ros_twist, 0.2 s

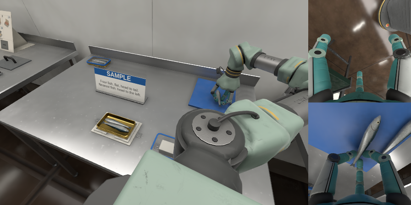R 12 -685 40, 0 0 -100, -99 -17 0, 16, tips 0 -16 146, 14 9 146, -13 8 145. L 164 586 233, 0 0 -100, 0 -100 0, 142, tips 0 82 147, 71 -41 147, -71 -41 147. Base. Head -62 44. Camera 60 -74 523, 34 -64 -69, -88 -47 0

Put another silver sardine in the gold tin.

right_twist: {linear: {x: 0.105, y: 0.117, z: 0.044}, angular: {x: 0.08, y: 0.05, z: 0.42}}
right_gripper: {position: 0.001}
right_thumb: {thumb_x: 0.000, thumb_y: 0.000, thumb_z: 0.000}
right_index: {index_x: 0.000, index_y: 0.000, index_z: 0.000}
right_middle: {middle_x: 0.000, middle_y: 0.000, middle_z: 0.000}
left_twist: {linear: {x: 0.000, y: 0.000, z: 0.000}, angular: {x: 0.00, y: 0.00, z: 0.00}}
left_gripper: {position: 0.142}
left_thumb: {thumb_x: 0.000, thumb_y: 0.000, thumb_z: 0.000}
left_index: {index_x: 0.000, index_y: 0.000, index_z: 0.000}
left_middle: {middle_x: 0.000, middle_y: 0.000, middle_z: 0.000}
cmd_vel: {linear: {x: 0.000, y: 0.000}, angular: {z: 0.00}}
head: {pan: 0.00, tilt: 0.00}
